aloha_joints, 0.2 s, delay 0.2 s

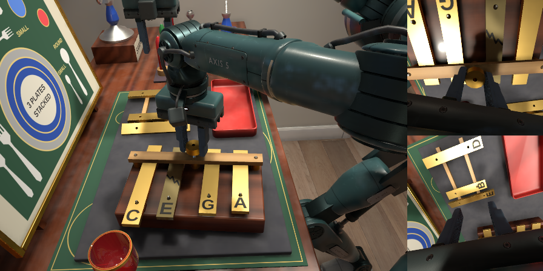R joints 122 40 -116 70 -66 94 -49, 546 -300 219, 0 0 -100, -97 26 -1, 45. L joints 106 -4 -108 61 112 -82 120, 509 -66 108, 1 1 -100, 85 -52 1, 31. Torso joints 261. Base. Camera 543 380 504, -10 -76 -64, -98 17 -6
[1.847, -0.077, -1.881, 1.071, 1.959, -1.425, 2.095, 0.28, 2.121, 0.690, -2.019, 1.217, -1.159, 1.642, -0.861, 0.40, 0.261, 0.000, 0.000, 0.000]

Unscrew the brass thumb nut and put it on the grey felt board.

[1.915, -0.061, -1.826, 1.256, 1.976, -1.426, 2.062, 0.00, 2.121, 0.692, -2.019, 1.220, -1.160, 1.640, -0.860, 0.40, 0.262, 0.000, 0.000, 0.000]
